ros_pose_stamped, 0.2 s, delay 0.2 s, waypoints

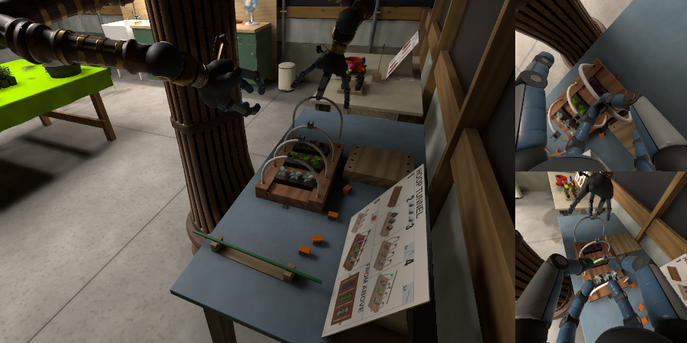R 429 -199 1197, 9 84 -53, 78 -39 -49, 45, tips 0 -32 179, 32 0 179, 0 33 179, -33 0 179. L 395 210 1076, -25 -9 -96, -37 93 1, 9, tips 0 15 178, 116 0 177, 0 -14 178, -115 0 177. Base. Camera 1027 -750 1510, -59 55 -58, 70 71 -4
right_pose: {position: {x: 0.4286, y: -0.1989, z: 1.1967}, orientation: {x: -0.795, y: -0.364, z: -0.245, w: 0.418}}
right_gripper: {position: 0.0454}
right_thumb: {thumb_x: 0.0000, thumb_y: -0.0324, thumb_z: 0.1789}
right_index: {index_x: 0.0323, index_y: 0.0001, index_z: 0.1789}
right_middle: {middle_x: 0.0001, middle_y: 0.0326, middle_z: 0.1787}
right_ring: {ring_x: -0.0325, ring_y: 0.0000, ring_z: 0.1789}
left_pose: {position: {x: 0.3952, y: 0.2103, z: 1.0763}, orientation: {x: 0.190, y: -0.973, z: 0.020, w: 0.133}}
left_gripper: {position: 0.0092}
left_thumb: {thumb_x: 0.0000, thumb_y: 0.0147, thumb_z: 0.1782}
left_index: {index_x: 0.1162, index_y: -0.0004, index_z: 0.1772}
left_middle: {middle_x: -0.0003, middle_y: -0.0141, middle_z: 0.1785}
left_ring: {ring_x: -0.1155, ring_y: -0.0001, ring_z: 0.1773}
base: {forward: 0.0000, left: 0.0000, turn_left: 0.000}

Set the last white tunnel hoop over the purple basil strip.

right_pose: {position: {x: 0.4287, y: -0.1992, z: 1.1967}, orientation: {x: -0.798, y: -0.363, z: -0.240, w: 0.418}}
right_gripper: {position: 0.0453}
right_thumb: {thumb_x: 0.0000, thumb_y: -0.0320, thumb_z: 0.1789}
right_index: {index_x: 0.0331, index_y: -0.0003, index_z: 0.1789}
right_middle: {middle_x: 0.0002, middle_y: 0.0327, middle_z: 0.1787}
right_ring: {ring_x: -0.0320, ring_y: 0.0002, ring_z: 0.1788}
left_pose: {position: {x: 0.3954, y: 0.2098, z: 1.0599}, orientation: {x: 0.190, y: -0.973, z: 0.021, w: 0.132}}
left_gripper: {position: 0.0000}
left_thumb: {thumb_x: 0.0000, thumb_y: -0.0082, thumb_z: 0.1631}
left_index: {index_x: 0.1158, index_y: -0.0004, index_z: 0.1773}
left_middle: {middle_x: -0.0002, middle_y: 0.0181, middle_z: 0.1544}
left_ring: {ring_x: -0.1154, ring_y: -0.0002, ring_z: 0.1774}
base: {forward: 0.0000, left: 0.0002, turn_left: 0.001}
